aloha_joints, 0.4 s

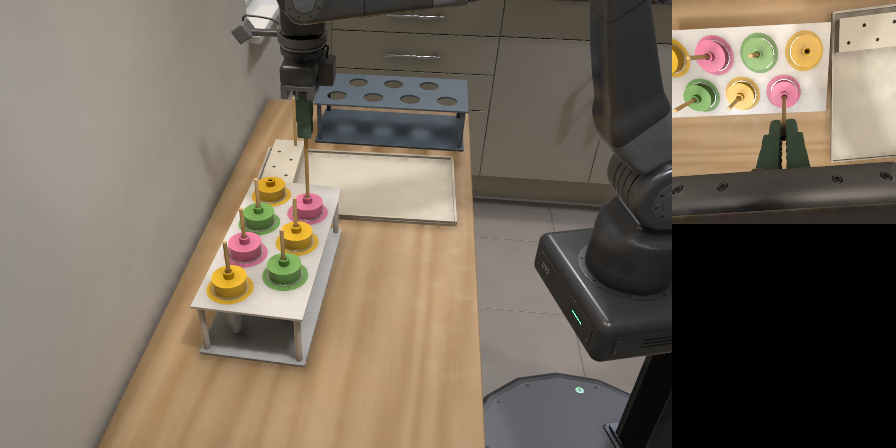R joints 4 33 62 0 85 12, 604 -106 257, 1 0 -100, -29 -96 0, 4. Torso joints 451. Base. Camera 695 778 737, -12 -79 -60, -99 16 -1
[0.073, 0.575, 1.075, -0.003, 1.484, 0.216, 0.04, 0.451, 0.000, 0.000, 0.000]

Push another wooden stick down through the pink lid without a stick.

[0.074, 0.613, 1.180, -0.003, 1.341, 0.216, 0.00, 0.451, 0.000, 0.000, 0.000]
